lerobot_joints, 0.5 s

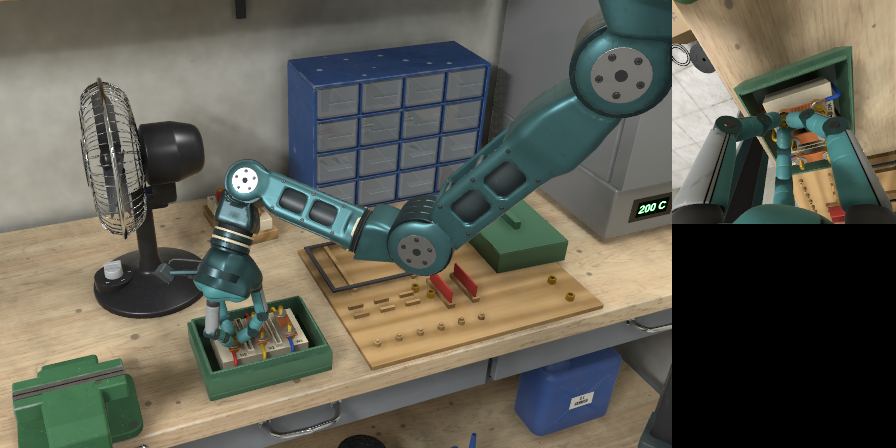R joints -15 30 73 40 -96 104, 517 191 76, 0 0 -100, 13 -99 0, 9, tips 0 -13 150, 10 6 150, -11 7 151. Torso joints 824. Base. Camera -112 836 833, 48 -70 -53, -82 -57 2
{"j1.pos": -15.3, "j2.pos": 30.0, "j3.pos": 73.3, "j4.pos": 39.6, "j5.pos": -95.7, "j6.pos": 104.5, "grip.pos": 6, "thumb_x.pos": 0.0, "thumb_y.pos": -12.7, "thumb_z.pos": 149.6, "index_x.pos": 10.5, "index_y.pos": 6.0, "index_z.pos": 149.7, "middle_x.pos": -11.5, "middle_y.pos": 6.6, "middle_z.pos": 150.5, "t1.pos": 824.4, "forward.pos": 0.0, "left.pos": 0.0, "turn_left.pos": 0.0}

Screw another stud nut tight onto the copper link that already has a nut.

{"j1.pos": -17.5, "j2.pos": 23.2, "j3.pos": 84.9, "j4.pos": 28.7, "j5.pos": -79.9, "j6.pos": 134.4, "grip.pos": 8, "thumb_x.pos": 0.0, "thumb_y.pos": -14.5, "thumb_z.pos": 149.1, "index_x.pos": 11.8, "index_y.pos": 6.2, "index_z.pos": 150.0, "middle_x.pos": -13.2, "middle_y.pos": 8.0, "middle_z.pos": 150.2, "t1.pos": 824.5, "forward.pos": 0.2, "left.pos": 0.0, "turn_left.pos": 0.0}
